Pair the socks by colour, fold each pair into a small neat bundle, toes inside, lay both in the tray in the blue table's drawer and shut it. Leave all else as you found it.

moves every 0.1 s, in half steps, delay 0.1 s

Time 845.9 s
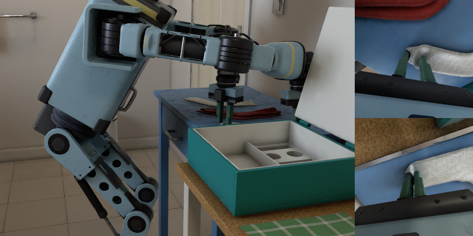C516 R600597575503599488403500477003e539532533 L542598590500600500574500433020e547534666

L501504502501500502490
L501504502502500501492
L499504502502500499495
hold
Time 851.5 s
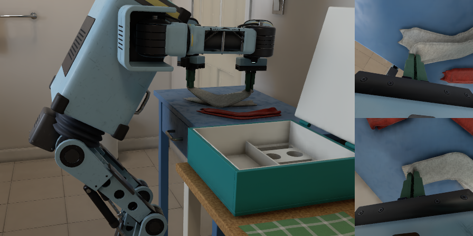C516 R571584655500600500402500480003e563527577 L515585672500600500571500430003e488530743

R506542523 L510540523
R506538517 L506536519
R503524510 L503522510
hold
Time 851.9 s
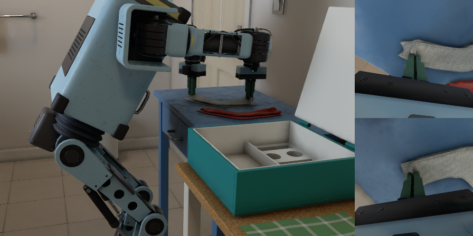C516 R573593659500600500402500480003e561532583 L516593677500600500572500430003e483533745

L500500500
hold
R502500500498502500533 L500500502500500500540
R508500501 L495498506500500500540
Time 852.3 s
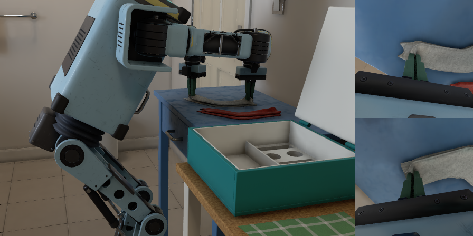C516 R573593660500600501402500480003e561532583 L516593677500600500571500430005e483534745

R512498501500500500500 L489498511500500500537
R514492503 L487498513
R516482502 L489498511498500500500
R519458494
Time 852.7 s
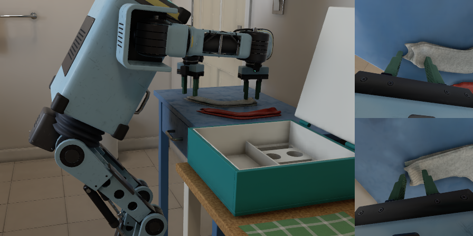C516 R575592660500600500402500480036e560532584 L514593679500600500571500430049e480534747

R524440480500496500500 L500498500498500498500
R539450451500492500500e518468456 L502498496496500496500
R552474423500488500500e525478430 L502498496496500496500
R559486405500486500500e524488414 L504502496496500496500
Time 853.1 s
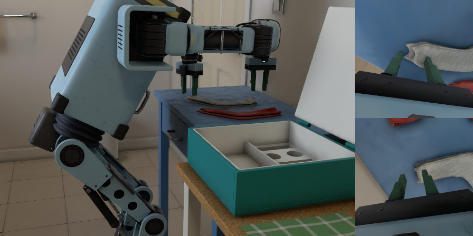C516 R582582653501600500403501476036e562526580 L514592679502600498571497430049e477533748

R562488399500484500500e520494414 L504510496496500498500
R562488401500484500500e514494417 L502524498
R557490409500484502500e509496429 L500536498
R536494443 L500526498
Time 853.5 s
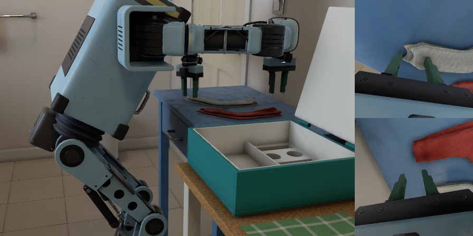C516 R595579632500600501406501465036e567524561 L514596678504600496571494430049e476535748

R512498479
R500500500
hold
hold
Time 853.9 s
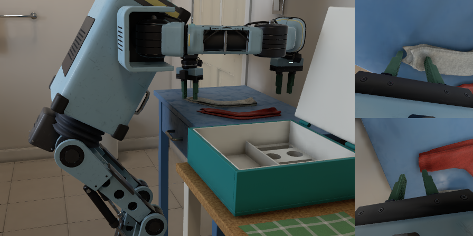C516 R598578627500600500407500462036e567524556 L515597678504600496571494430049e477536748

hold
L513506487500500500460
L524504476500500500460
L520504480500500500460
L509504491500500500471
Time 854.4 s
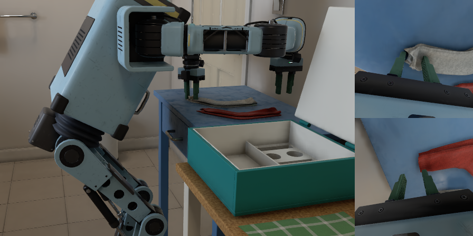C516 R598578627500600500407500462036e567524556 L517597676504600496571494430029e480537746

L500506500
hold
hold
hold
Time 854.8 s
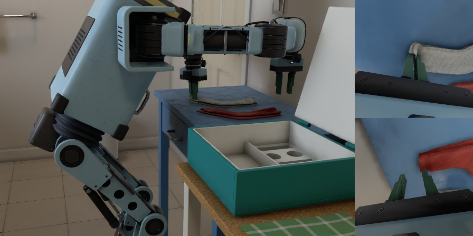C516 R598578627500600500407500463036e567524556 L518597674505600495571493430005e482537745

L502480496504500504500
L509456491507498507500e538472484
L520448480507494507500
L527456474503488506500
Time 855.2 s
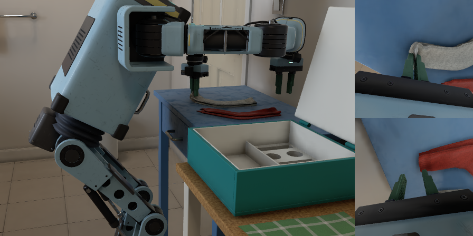C516 R598578627500600500407500463036e567524556 L520591673502600499572498431004e485535744

L535468469502482504500
L543482466502476500500
L545500466500474500500
L545516470500474500500
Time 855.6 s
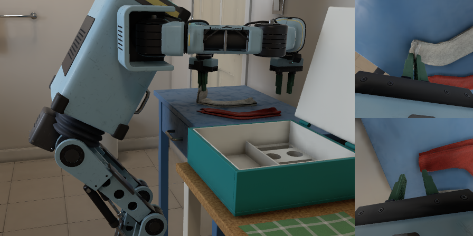C516 R598579627500600500407500463036e567524556 L528586666500600500581500442004e496532737

L540530478500478498500
L530534485500482498500
L515522493
L504508496500496500500
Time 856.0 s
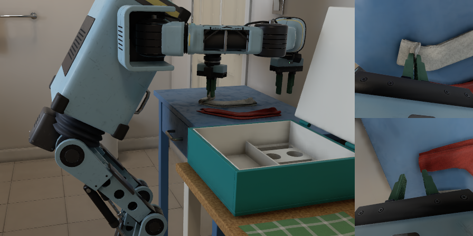C516 R598579627500600500407500463036e567524556 L535592662500600500589500455004e502535731

hold
hold
hold
R500500500500456500500 L511500495500500500540
R500500500500412498500 L523498490500500500540e515492487
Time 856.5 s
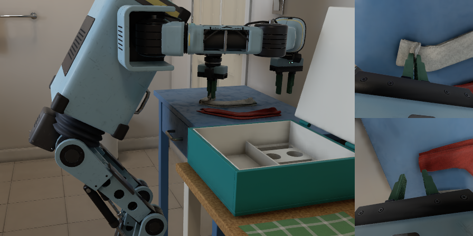C516 R598579627500600500407500463036e567524556 L536592662500600500590500455004e503536731

R500500500502396500500 L530494485500500500539
R500500500502396500500 L530488485
R500500500500396500500e500496502 L525466486
R500500500500394500500 L517444486
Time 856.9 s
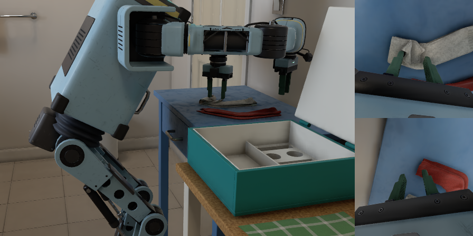C516 R598578627500600501454500411036e567525556 L541591659500600500590500455048e507534727

R500500500502394500500 L493448465498504498500
R500502500502394500500 L468468441498508496500
R500500500500396500500e500496502 L450492417498510496500
R500500500500396500500 L441510406496512496500e540508444
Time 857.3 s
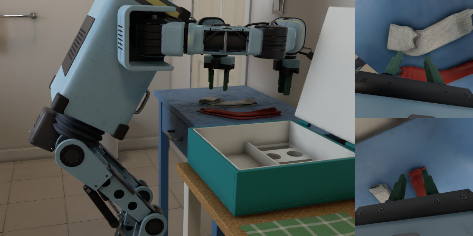C516 R598579627500600501531501405036e567525556 L540581651501600499588498453048e511530723

R500500500500394500500 L444524412496510496500e536514443
R500500500502394500500 L455532427496508496500
R500500500502396500500 L470542453498506498500
R500500500500396500500 L484550474498504500500
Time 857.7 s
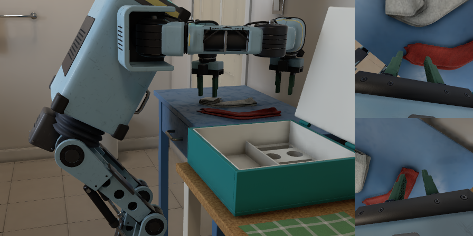C516 R598578627500600500589500454036e567524556 L529585633505600497584494447048e519533711

R500500500500394498500e500496498 L493554491
R500500500502402500500 L498554498
R502500498500438500500 L500534500
R500500500500478500500
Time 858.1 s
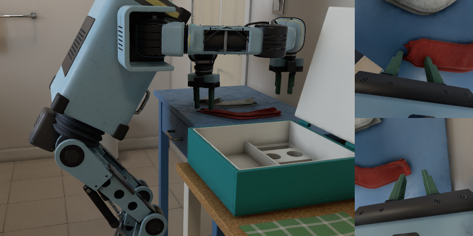C516 R598579627500600500596500529036e567524556 L527597630505600496583494445048e519540708

hold
hold
L515504489500500500460
L530504481500500500460
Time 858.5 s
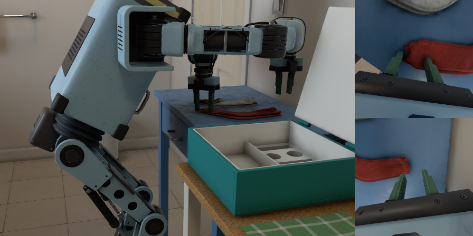C516 R598579627500600500593500538036e567525556 L527597630505600496583494445048e519541708

L524504484500500500490
L509504495500500500490
L500506500500500500494
hold
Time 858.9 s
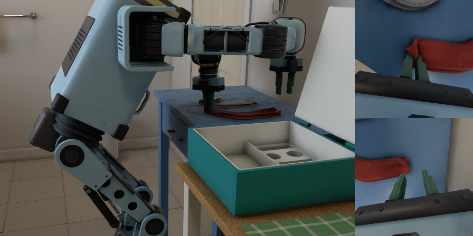C516 R598579627500600500593500538036e567525556 L531597627505600496583493445008e520541705

hold
hold
L506480499504500504500e509480489
L513456493507498509490e516466479
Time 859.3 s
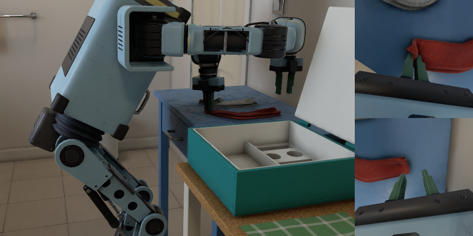C516 R598579627500600500593500538036e567525556 L531597627505600496583493445006e520541705

L523448486505494509500e517466471
L530454479503488506500
L540468476502482502500
L549482475502476500500
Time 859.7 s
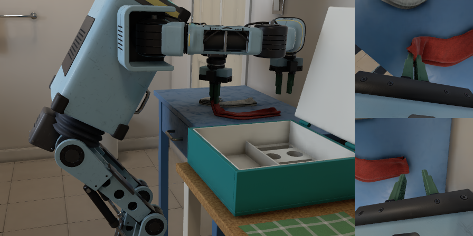C516 R598579627500600500593500538036e567524556 L537587623500600500587500450005e524535700

L550500477500474500500
L550514481500474500500
L544528486500478498500
L533536491500482498500
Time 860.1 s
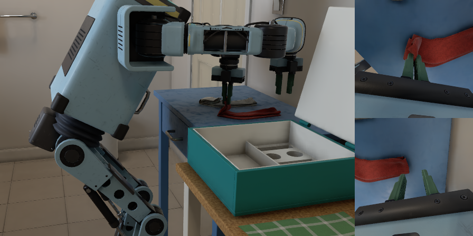C516 R598579627500600500593500538036e567524556 L548588619499600500594501467005e526534693

L518524496498490498500
hold
L500500500500498500500
hold
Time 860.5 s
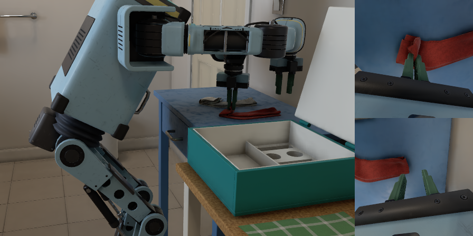C516 R598579627500600500593500538036e567524556 L551592618500600500596500473005e526537690

hold
R502500500500500500504 L510500497500500500535
L521498494
R500500500 L529496491
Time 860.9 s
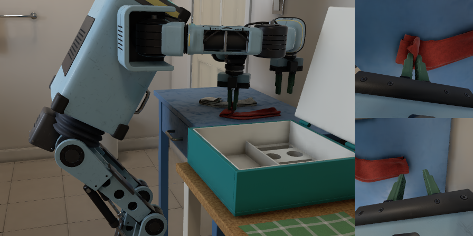C516 R598578627500600500593500538040e567524556 L552592617500600500596500473014e526537690

L531490491
L529472493
L522454496e507466489
L502444516500506500500
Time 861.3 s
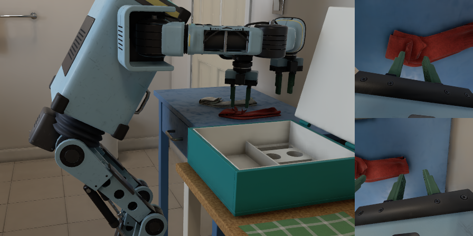C516 R598579627500600500593500538040e567524556 L559588616500600500596500474040e527535686

L482446540500514500500
L463464573500522500500
L451484596500528500500
L444494605500530500500
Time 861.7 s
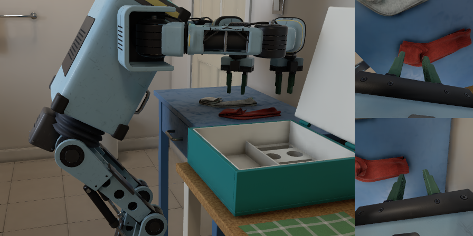C516 R598578627500600500593500538040e567525556 L554578627500600500592500462040e526529695

L442494607500530502500e447498609
L442496607500532502500e440492605
L442496605500532502500
L442496605500532502500
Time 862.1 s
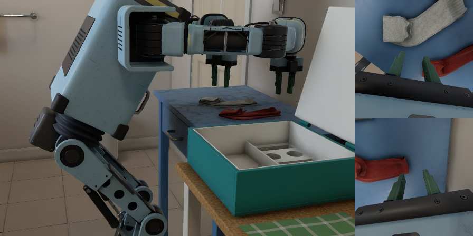C516 R598579627500600500593500538040e567525556 L541577650501600499581499442040e515529718

L442496607500532502500
L442496607502532500500
R494504497 L442496607502530500500e394490576
R465526487497500506500 L442496607500530502500e380488573
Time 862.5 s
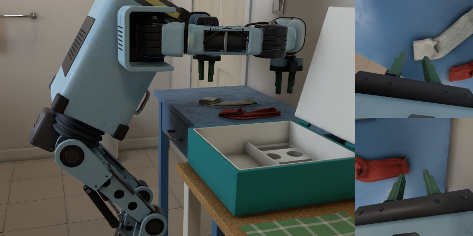C516 R598579627500600500593500538040e567525556 L528576672501600500565499424040e496529738

R442548476495500512500 L444494607500532502500e373490562
R454558481 L444494605500532500500e369492550
R483558492 L444494605500532500500e364488537
R496560498 L442496605502530500500
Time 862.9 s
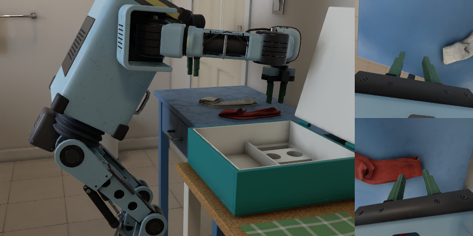C516 R589589624495600498592506538040e567529552 L516575695500600499546499411040e468526751

R500554500 L446496599502528500500
R500536500 L466498561500518502500
L490498521500508502500
L502500502502502500500
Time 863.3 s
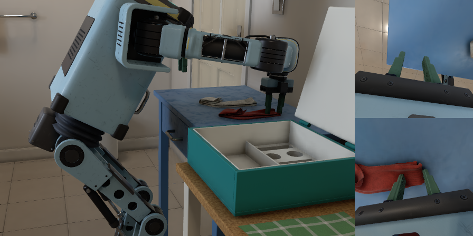C516 R589597623495600498592506538040e567534552 L506574711500600499530499405040e443524755

R500504500
hold
hold
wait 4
R486504495500500500490
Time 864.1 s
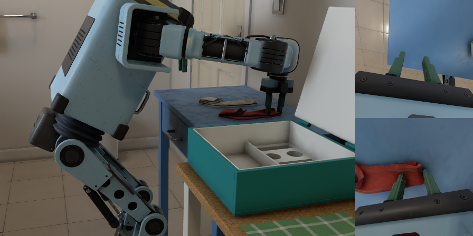C516 R589597623495600498592506538040e567535552 L506574711500600500530500405040e443524755

R473504489500500500490e500498480
R479504492500500500490e501494488
R492504495500500500490
R498504498500500500490
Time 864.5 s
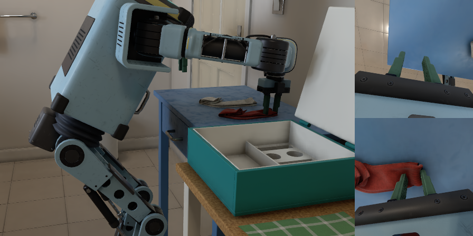C516 R586597622494600498592506538028e567534550 L506574711500600500530500405040e443524755

R500504500500500500490
R502504500500500500491
R502506500500500500494
R500506500500500500495
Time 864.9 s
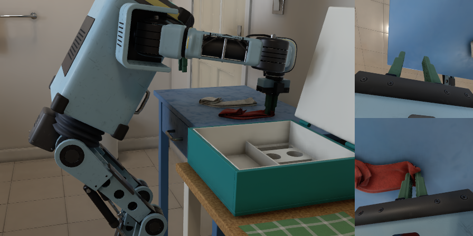C516 R585597622494600498592506538009e567534549 L506574711500600500530500405040e443524755

hold
hold
R488472495500500496500
R477440490503500492500
R469426487503504492500
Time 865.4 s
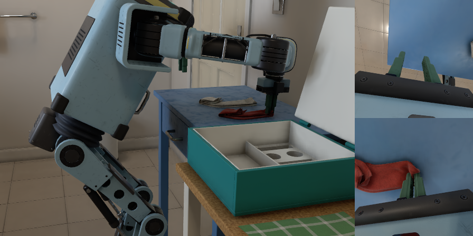C516 R584595622495600498592505538005e567533548 L506574712500600500530500405040e443524755

R459432484503508494500
R450444481500514496500
R442456478500522498500e497472470
R433470482500526500500e497478474
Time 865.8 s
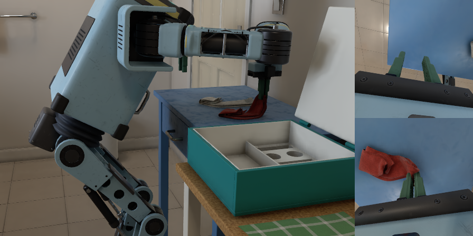C516 R576581618500600500595500532005e567526541 L506574711500600500530500405040e443524755

R429482487500528502500e498490484
R428498495500528502500e500500498
R429510503500528502500e501504506
R437522506500526500500
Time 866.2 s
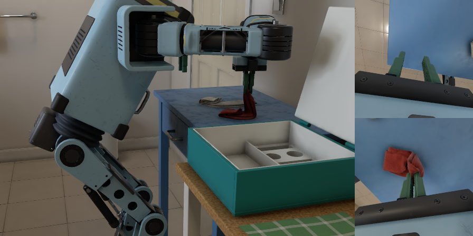C516 R561577615500600500599500512005e566523537 L506574711500600500530500405040e443524755

R447532507500524500500
R455544506500520502500
R467546505500516502500
R482530502500510500500
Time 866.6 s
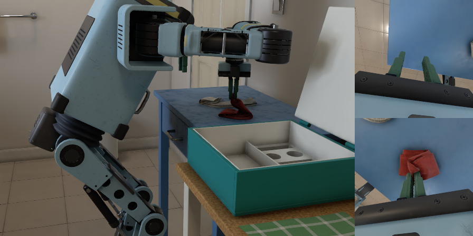C516 R549584616500600500600500495005e567527541 L506574711500600500530500405040e443524755

R494510501
hold
hold
R490500501500502500535
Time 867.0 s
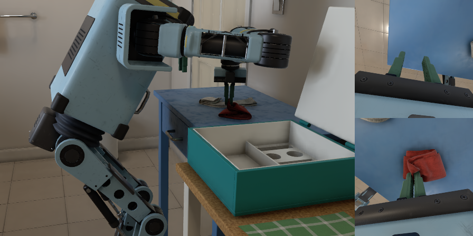C516 R546588616500600500600500490005e567530542 L506574711500600500530500405040e443524755

R480500502
R472496503
R465490505
R467472505
